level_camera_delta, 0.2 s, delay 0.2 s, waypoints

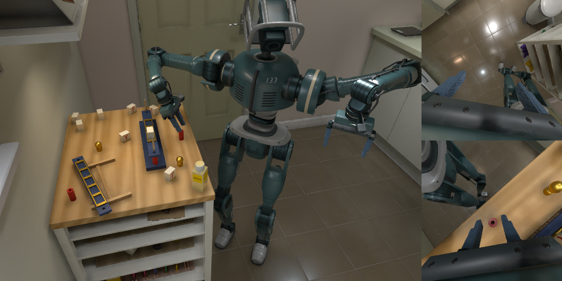R -119 791 1134, 43 90 -11, -26 0 -97, 41. L 454 636 803, 0 100 0, -90 0 44, 110. Base. Camera 1845, 1 61 79, 100 -2 0

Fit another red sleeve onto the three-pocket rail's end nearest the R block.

R500508500500500500493 L500500500 B500500500
